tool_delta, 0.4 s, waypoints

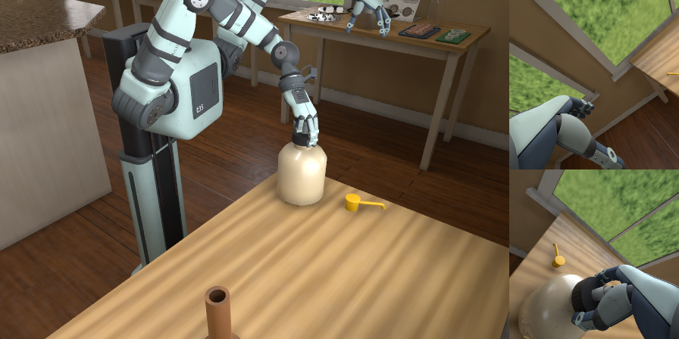R 122 469 892, -1 100 -1, 40 0 -92, 56, tips 13 8 104, 19 76 107, 4 75 105, -8 36 47. L 306 275 1142, 0 100 0, -90 0 43, 81, tips 13 10 103, 18 -89 104, 3 -89 105, -11 -90 102. Base. Camera 641, 0 54 84, 100 0 0

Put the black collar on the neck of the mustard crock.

R501499500500500465515t500490500i500509499m501507500r500499504 L499500500 B500500500
